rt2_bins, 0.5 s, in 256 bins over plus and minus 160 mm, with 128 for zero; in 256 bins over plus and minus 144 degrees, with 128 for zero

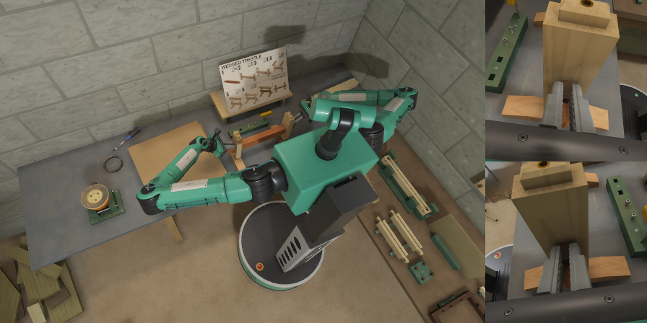R 448 -180 181, 0 82 -57, 100 1 1, 9. L 444 184 181, 2 -83 -56, -100 -1 -2, 9. Base. Camera -293 532 1527, 41 -24 -88, -42 -91 5

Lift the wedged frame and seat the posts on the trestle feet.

0 128 129 120 128 128 128 255 128 129 120 128 128 128 255 128 128 128
